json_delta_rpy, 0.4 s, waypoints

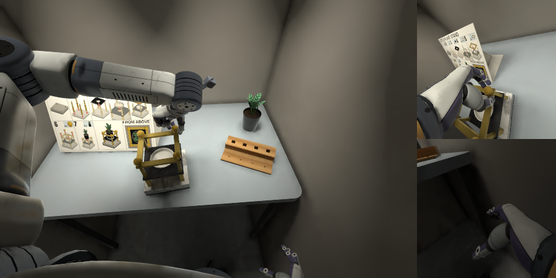R 259 -201 672, 50 50 -70, 70 -71 0, 96, tips 15 -12 123, 21 106 124, 4 106 125, -13 107 122, -28 104 102. L 520 208 1009, 1 -1 -100, -50 -86 0, 30, tips 15 -24 124, 24 -69 125, 6 -69 125, -10 -41 66, -21 -39 59. Base. Camera 128 15 1429, 65 13 -75, 19 -98 0

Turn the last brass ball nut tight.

{"right": {"position": {"x": -0.2, "y": 0.1, "z": 0.2}, "thumb": {"thumb_x": -0.1, "thumb_y": 0.1, "thumb_z": 0.0}, "index": {"index_x": 0.0, "index_y": -0.1, "index_z": 0.0}, "ring": {"ring_x": 0.0, "ring_y": -0.1, "ring_z": 0.0}}, "left": {"position": {"x": -0.9, "y": 1.0, "z": 1.0}, "rotation": {"roll": 0.7, "pitch": 0.6, "yaw": 13.9}, "thumb": {"thumb_x": -0.1, "thumb_y": -0.7, "thumb_z": 0.0}, "middle": {"middle_x": 0.0, "middle_y": 0.7, "middle_z": -0.1}, "little": {"little_x": 0.3, "little_y": 0.0, "little_z": 0.1}}, "base": {"forward": 0.0, "left": -0.1, "turn_left": 0.0}}
